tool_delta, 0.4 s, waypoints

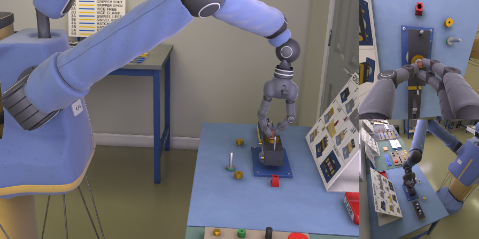R 315 563 1457, -11 99 -4, -99 -10 10, 0, tips 0 -11 177, 15 14 179, -15 5 175. Base. Camera 680, 0 34 94, 100 -1 0

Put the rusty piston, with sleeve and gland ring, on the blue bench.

R501505468t500509496i500486495m500499500 B500500500
